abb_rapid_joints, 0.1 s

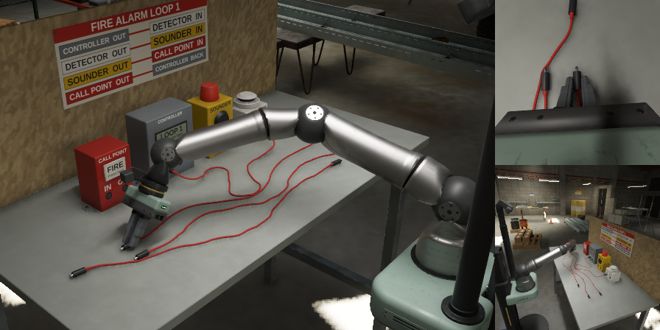R joints -7 70 63 59 -35 51 -42, 614 490 17, 0 58 -82, 100 0 0, 13. Torso joints 461. Camera -378 1215 857, 58 -67 -47, -76 -66 0
MoveAbsJ [-6.6,69.8,63.2,59.2,-35.3,50.7,-42.3], vmax, fine, tool0;
g_MoveTo 12.5;
Set_torso [461.4];

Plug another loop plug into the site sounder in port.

g_MoveTo 0.0;
